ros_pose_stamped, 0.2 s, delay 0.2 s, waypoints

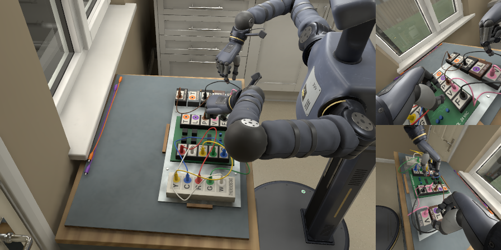R 357 -216 122, -14 19 -97, 69 72 4, 9, tips 15 30 125, 15 64 125, 6 43 74, -10 40 66, -21 39 60. L 408 -21 110, 3 -25 -97, -93 35 -12, 9, tips 15 -30 124, 15 -65 125, 6 -43 72, -10 -40 66, -22 -40 59. Base. Camera 445 889 977, 5 -70 -71, -100 -8 1
right_pose: {position: {x: 0.3571, y: -0.2160, z: 0.1224}, orientation: {x: -0.369, y: -0.922, z: -0.062, w: 0.099}}
right_gripper: {position: 0.0090}
right_thumb: {thumb_x: 0.0149, thumb_y: 0.0298, thumb_z: 0.1247}
right_index: {index_x: 0.0152, index_y: 0.0641, index_z: 0.1253}
right_middle: {middle_x: 0.0064, middle_y: 0.0434, middle_z: 0.0740}
right_ring: {ring_x: -0.0100, ring_y: 0.0400, ring_z: 0.0663}
right_little: {little_x: -0.0214, little_y: 0.0395, little_z: 0.0597}
left_pose: {position: {x: 0.4080, y: -0.0211, z: 0.1102}, orientation: {x: 0.561, y: -0.818, z: 0.112, w: 0.057}}
left_gripper: {position: 0.0088}
left_thumb: {thumb_x: 0.0148, thumb_y: -0.0300, thumb_z: 0.1241}
left_index: {index_x: 0.0153, index_y: -0.0646, index_z: 0.1255}
left_middle: {middle_x: 0.0063, middle_y: -0.0431, middle_z: 0.0723}
left_ring: {ring_x: -0.0098, ring_y: -0.0402, ring_z: 0.0659}
left_little: {little_x: -0.0218, little_y: -0.0397, little_z: 0.0590}
base: {forward: 0.0000, left: 0.0000, turn_left: 0.000}

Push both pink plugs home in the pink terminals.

right_pose: {position: {x: 0.3521, y: -0.2223, z: 0.1525}, orientation: {x: -0.285, y: -0.958, z: -0.012, w: 0.019}}
right_gripper: {position: 0.0096}
right_thumb: {thumb_x: 0.0148, thumb_y: 0.0299, thumb_z: 0.1247}
right_index: {index_x: 0.0151, index_y: 0.0639, index_z: 0.1253}
right_middle: {middle_x: 0.0063, middle_y: 0.0435, middle_z: 0.0734}
right_ring: {ring_x: -0.0101, ring_y: 0.0401, ring_z: 0.0656}
right_little: {little_x: -0.0211, little_y: 0.0395, little_z: 0.0598}
left_pose: {position: {x: 0.4127, y: -0.0141, z: 0.1339}, orientation: {x: 0.478, y: -0.878, z: 0.020, w: 0.014}}
left_thumb: {thumb_x: 0.0147, thumb_y: -0.0306, thumb_z: 0.1242}
left_index: {index_x: 0.0149, index_y: -0.0651, index_z: 0.1254}
left_middle: {middle_x: 0.0063, middle_y: -0.0432, middle_z: 0.0731}
left_ring: {ring_x: -0.0098, ring_y: -0.0402, ring_z: 0.0660}
left_little: {little_x: -0.0208, little_y: -0.0386, little_z: 0.0600}
base: {forward: 0.0000, left: 0.0000, turn_left: -0.001}
